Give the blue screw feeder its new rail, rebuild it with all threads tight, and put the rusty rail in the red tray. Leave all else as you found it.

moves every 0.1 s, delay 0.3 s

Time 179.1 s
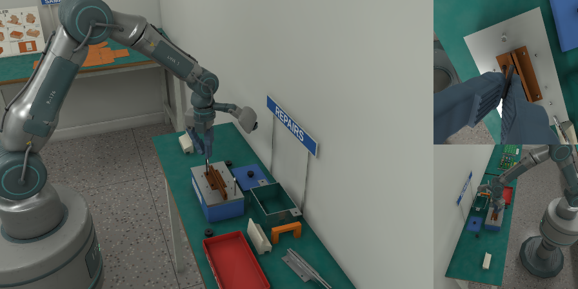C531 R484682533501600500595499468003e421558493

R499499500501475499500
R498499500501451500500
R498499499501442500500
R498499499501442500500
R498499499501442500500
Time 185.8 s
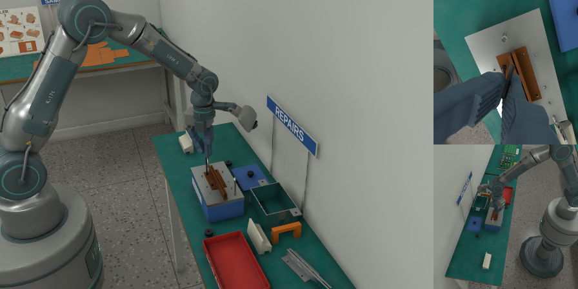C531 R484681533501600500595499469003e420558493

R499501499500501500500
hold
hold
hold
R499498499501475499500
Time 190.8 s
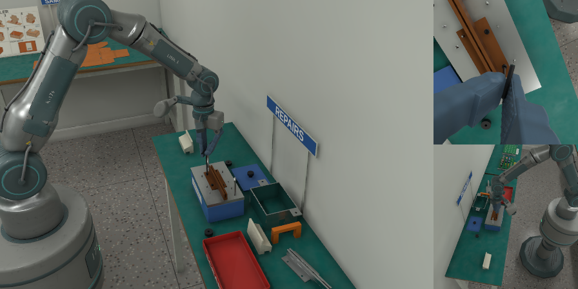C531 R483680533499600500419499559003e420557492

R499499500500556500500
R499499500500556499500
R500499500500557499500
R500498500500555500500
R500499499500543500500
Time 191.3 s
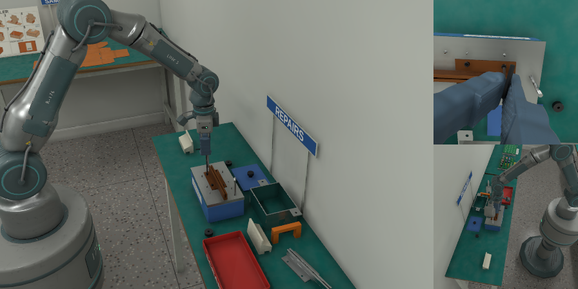C531 R483680533499600501513499599003e420557492

R500499499500530499500
R499499499500516499500
hold
R499499499500501500500
hold
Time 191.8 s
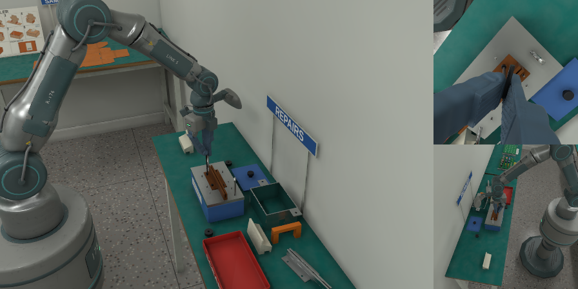C531 R484680533501600501575499567003e420557492

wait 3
R499500499
hold
R499500499
R499500498
R499501498
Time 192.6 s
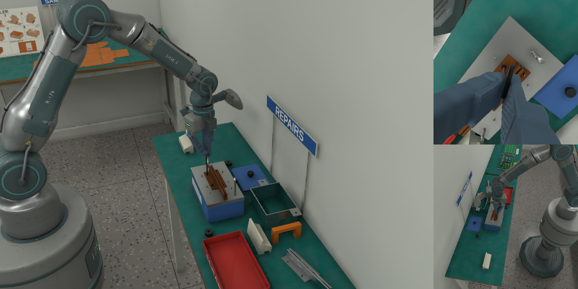C531 R483681534501600501575499566003e420557492

hold
hold
hold
hold
R499499499500476500500
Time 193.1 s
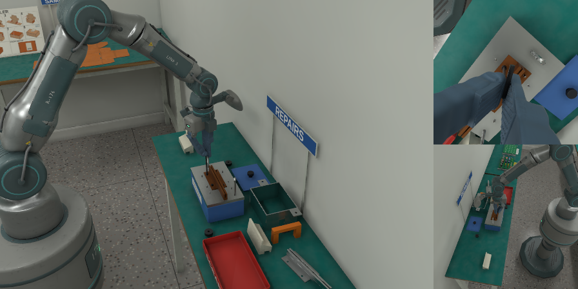C531 R483682533500600501575499566003e420557492

R498499498500451500500
R498499498500442500500
R499499498500442500500
R499499498500442500500
R499499498500442500500
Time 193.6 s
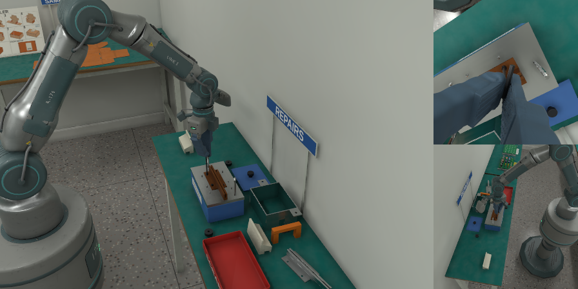C531 R483682533500600501526499597003e420557492

R500499498500443500500
R500499498500443500500
R500499498501442500500
R500499498501442500500
R500499498500442500500
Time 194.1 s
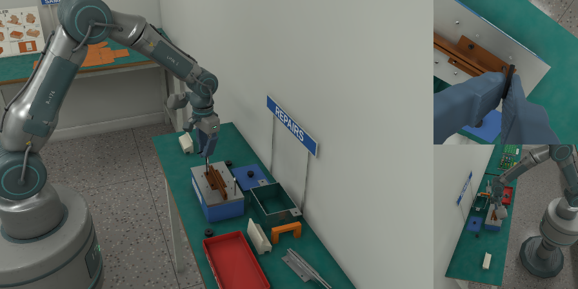C531 R483682533499600500426500567003e420558493

R500499499499442500500
R500499499499442500500
R501498499500443500500
R501498499500443500500
R500498499500447500500
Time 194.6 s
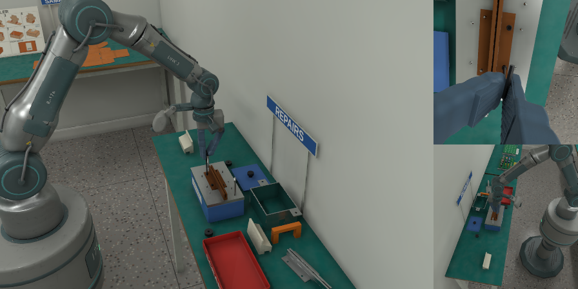C531 R484682532499600499407499463003e421558493

R499499499500467500500
R499498499500489499500
R499498499500498499500
hold
hold
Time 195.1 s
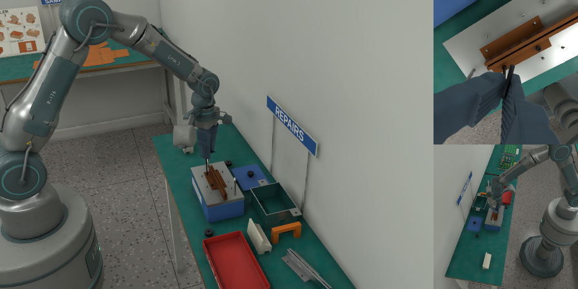C531 R484682532500600499455499411003e421558493

R500497498501503500500
R500495498501506500500
R499495499500512500500
R498496499500520500500
R498498499500535500500
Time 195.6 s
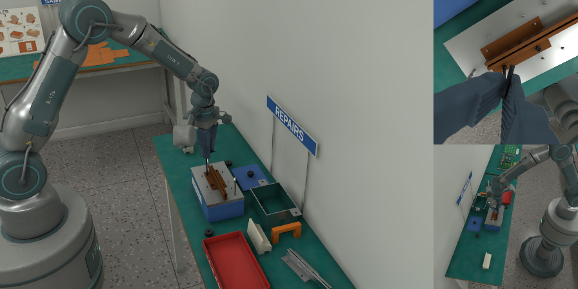C531 R484681532500600499452500412003e420557492

R498498498500550501500
R498499499500557501500
R498499500500558500500
R498499500500558500500
R498498500500558500500
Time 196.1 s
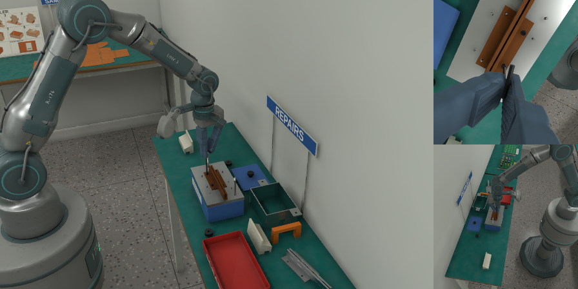C531 R484680532499600499405499468003e420557492

R499499500500558500500
R499499500501556500500
R499499500501544500500
R499499499500530499500
R499499499500516499500
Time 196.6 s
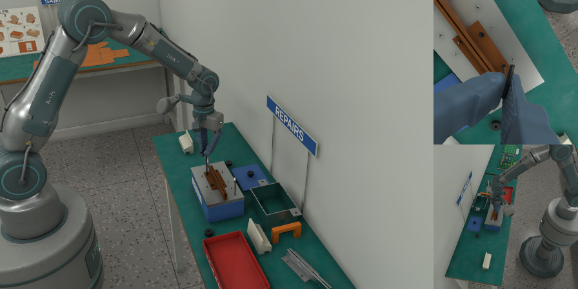C531 R483680533498600500428499570003e420557492

hold
R499498499500501500500
hold
R499499499
hold
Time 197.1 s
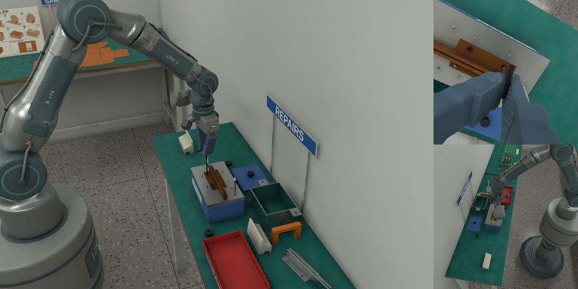C531 R483680533499600501451499587003e420557492

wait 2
R499499498
hold
R499499498
R499500499
R499500499
R499500499
R499500499
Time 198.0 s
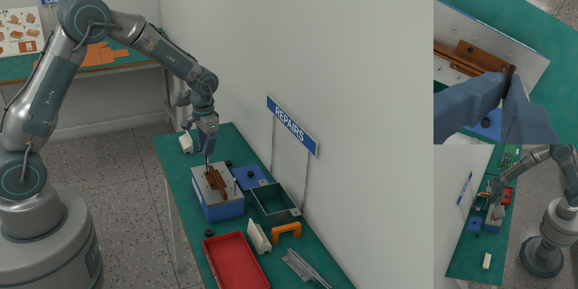C531 R483681533499600501451499587003e420557492

R499501499
hold
hold
R499499499
R499497499
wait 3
